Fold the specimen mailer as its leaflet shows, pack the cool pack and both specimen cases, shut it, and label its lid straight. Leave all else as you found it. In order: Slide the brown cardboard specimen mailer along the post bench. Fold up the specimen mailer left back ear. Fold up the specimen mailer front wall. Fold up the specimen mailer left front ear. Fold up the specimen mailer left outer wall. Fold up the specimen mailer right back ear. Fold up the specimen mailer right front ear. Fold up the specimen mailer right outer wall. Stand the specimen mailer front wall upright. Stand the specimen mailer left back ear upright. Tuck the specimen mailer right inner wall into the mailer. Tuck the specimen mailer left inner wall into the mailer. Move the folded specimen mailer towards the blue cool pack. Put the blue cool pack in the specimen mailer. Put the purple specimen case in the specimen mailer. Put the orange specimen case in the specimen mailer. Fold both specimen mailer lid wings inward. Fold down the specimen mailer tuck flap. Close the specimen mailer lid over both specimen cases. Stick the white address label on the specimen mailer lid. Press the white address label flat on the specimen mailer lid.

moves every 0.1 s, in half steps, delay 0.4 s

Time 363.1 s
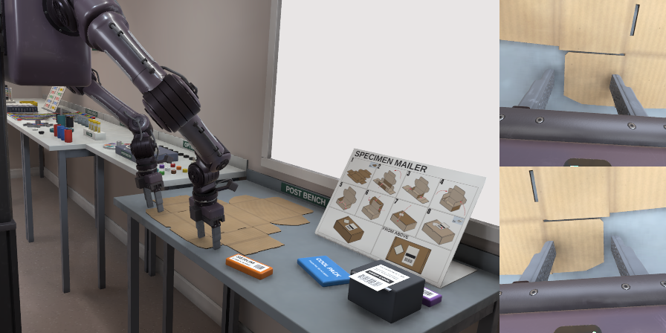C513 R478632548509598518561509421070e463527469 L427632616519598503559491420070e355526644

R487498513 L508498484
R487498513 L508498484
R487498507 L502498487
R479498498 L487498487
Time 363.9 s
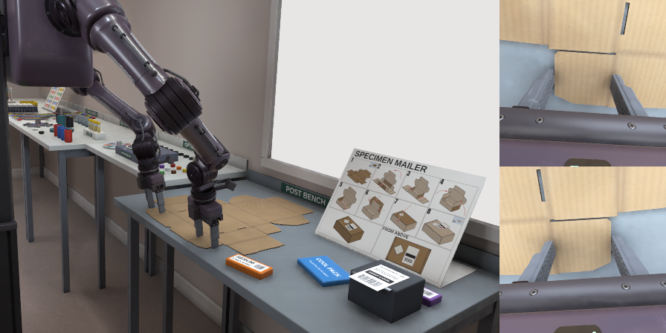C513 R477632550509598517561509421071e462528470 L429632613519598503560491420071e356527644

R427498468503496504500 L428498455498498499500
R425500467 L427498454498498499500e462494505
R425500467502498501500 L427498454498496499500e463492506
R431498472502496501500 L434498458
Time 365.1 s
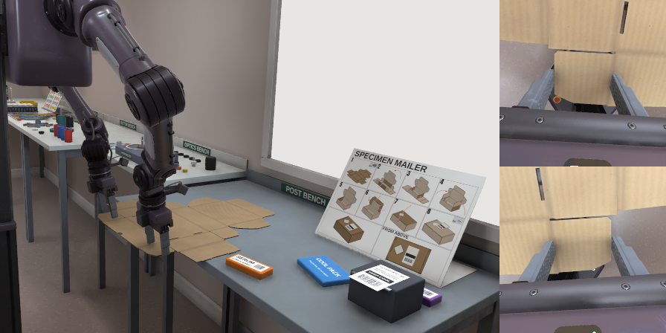C513 R444632533508598518564509424071e456523454 L393631594519598504563491423071e335525646

R501484498 L495484502
R505468494502498501500 L493470510497500496491
R504460500500488500500 L507458526493498492500
R499458515499478497500 L527452540487496487479e474452525
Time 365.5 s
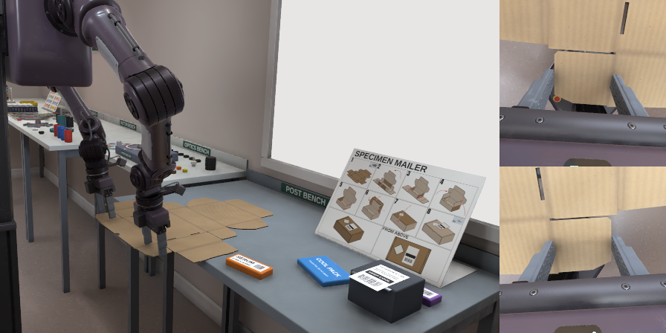C513 R443632532508598518564509424071e456523454 L393631594519598504563491423071e335525646

R497474528499470497500 L544464556481496479500e472450524
R497494532499466497500 L554482567479494476466e472460515
R497502532499464497500 L557488573478492473500e476470508
R497502532499462497500 L558488572476494472480e484478505
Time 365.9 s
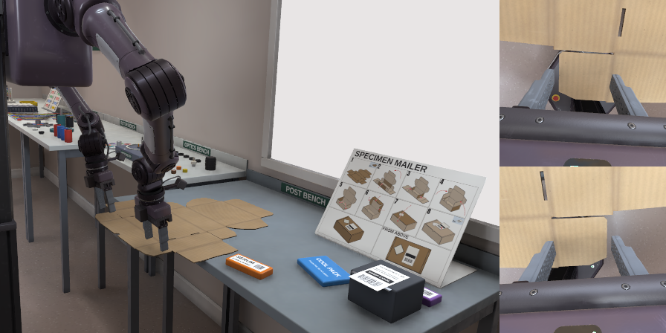C513 R444627532506598519567510426070e457519452 L393626596522598501563487423070e331521648

R495502531499462497500 L558488572476494472500e491486504
R495502531499462497504 L560490568476494472492e504498502
R498502530499464497500 L563496563475494474500
R498502530499464497500 L564502555472496475495
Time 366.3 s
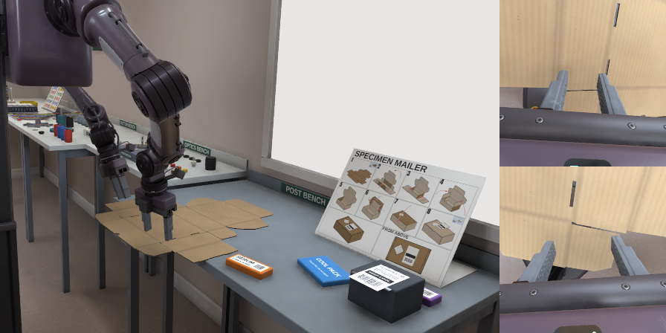C513 R444624539504598520583508445070e459521456 L404620610538592488562465430036e325512652

R496502530499464497500 L569506550472496475500
R495502531499462497510 L570508548472496475490
R496502530499462497500e514510543 L568510547474498476500
R498502530499464497500 L566510547474498476500
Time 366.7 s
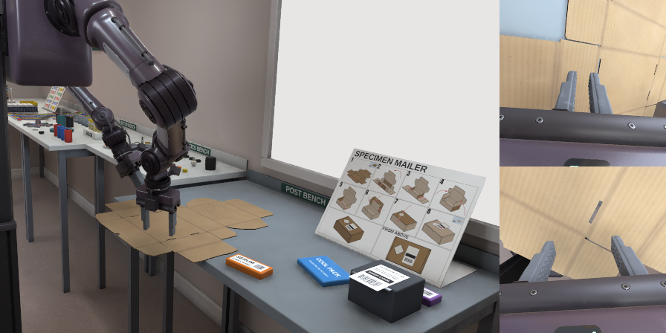C513 R443624546500598519596506471070e461525463 L418619626557578474555441442015e325511653

R498502530499464497500 L562508542477496479500
R496502530498464499500 L547506535481496484500
R496500530499464497500 L524502519489498490500
R496502530499462497500 L504500504
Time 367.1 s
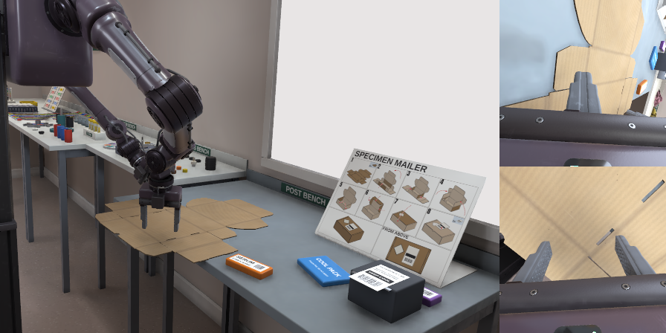C513 R443625553497598518600504500080e464528471 L433621637570559461544421458000e336520649

R496502530499462497500
R498500530499464497500
R498502530499464497500
R497506528501466498500
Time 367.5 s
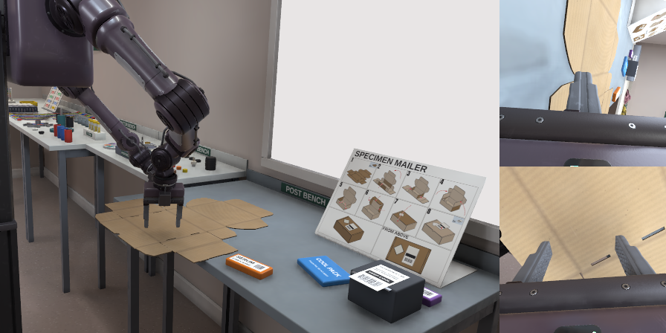C513 R443626561494599516596502527080e465530480 L444623645577544454534410471000e349529643

R499516520501476498500
R500526509500486500500
R499528502500494500500
R498524499
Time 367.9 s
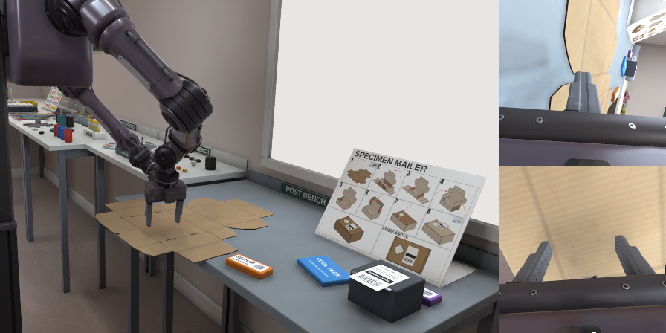C513 R442626567491599513585501553080e467531490 L444623645578544455534410471000e349530643

R499514497
hold
hold
hold
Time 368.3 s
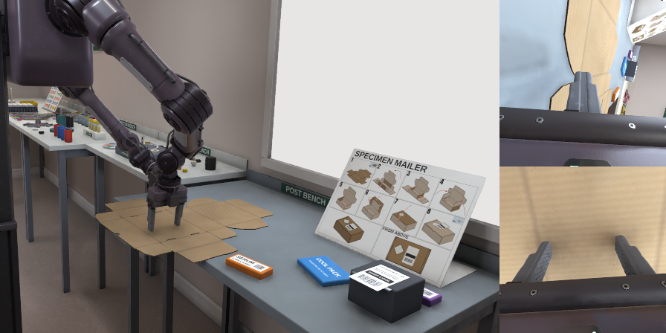C513 R442631571490599512577500564080e466532495 L444623645578544455534410471000e348529643

hold
hold
R499510497507500490500
R499512497516500481500
R501514498521500477500e502496470
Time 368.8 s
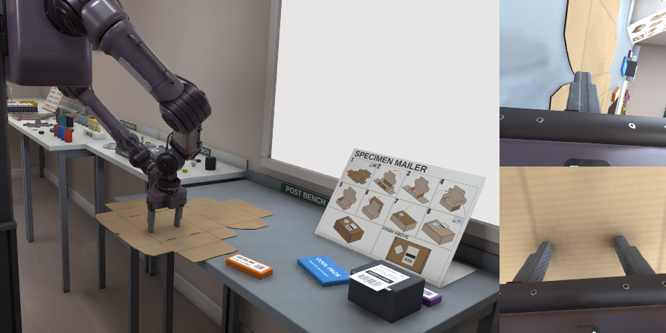C513 R442632571490599512577500564080e465532495 L444623645578544455534410471000e349530643

R501516498521500477500
R502516501520500479500
R502518501520500479500
R502518501520502479500 L502500501
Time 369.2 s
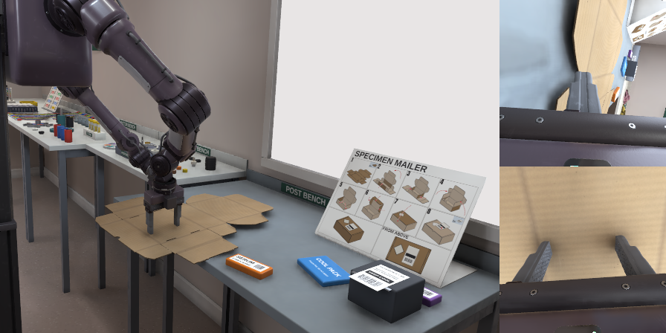C513 R442632571502598521576485564080e466531490 L444622645578544455534410471000e349530643

R504518502517502479500 L504500500
R504518502511502487500 L517504488
L531510478498500499500
R505520503 L545512469497500496500
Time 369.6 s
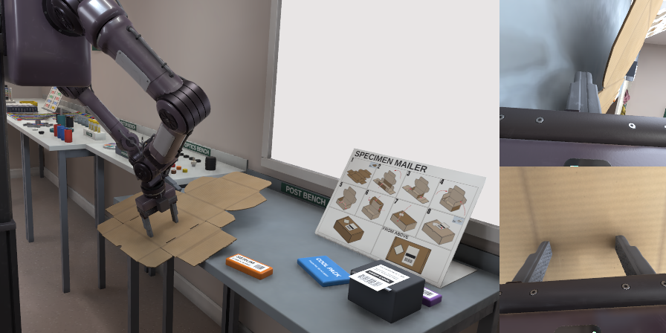C513 R442631571516593534571465561081e466530486 L444622645578544455534411471000e349530643

L547512468
L542510470498500499500
R505520503501502503500 L534508477498500499500
R505522503495502511500 L520506487
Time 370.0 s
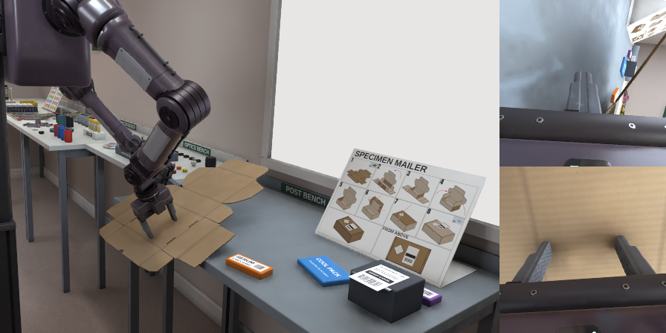C513 R442631570524589539568456558081e466530486 L448624642578543454533410471000e352531641

R505524503487502521500
R505524503484502523500 L499500502
R504526502482502522500
R504526502482502522500
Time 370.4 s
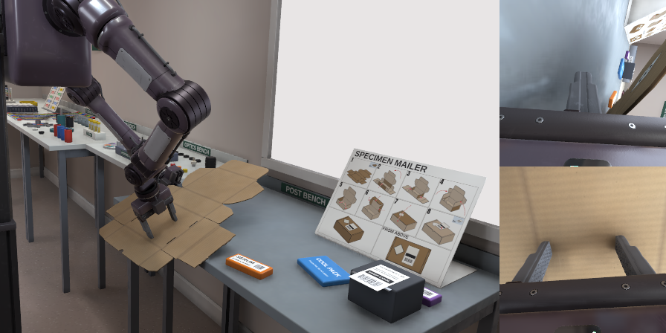C513 R442631571523590538569458559081e466530486 L457626635578541453532409473000e361535635

R503526499484502523500 L498496499499500497500
R501526498484502523500e497508541 L495478493497498487500
R501526498482502522500 L488456487496496478500
R499526497488502514500 L479446483495496475500
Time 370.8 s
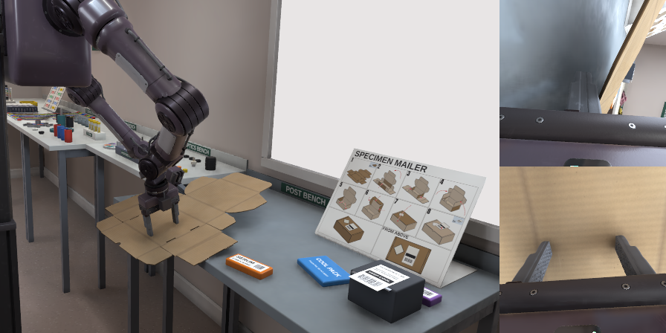C513 R442632571505597523575481563081e465532489 L457626635578541454532409473000e362535634

L473444478495496479500e436494517
L470450471493498483500e441490515
L466456465491502487500
L462464463490504493500
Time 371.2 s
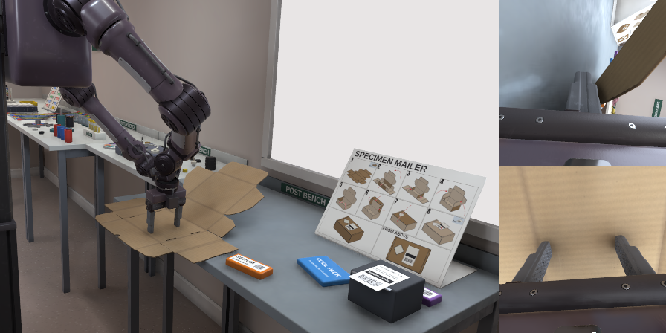C513 R442632571492599512577499564080e465532495 L455621634583531455522406475000e355536636

L461470462491504496500
L457480461492504498500
L456486458494506499500
L459492461493506501500
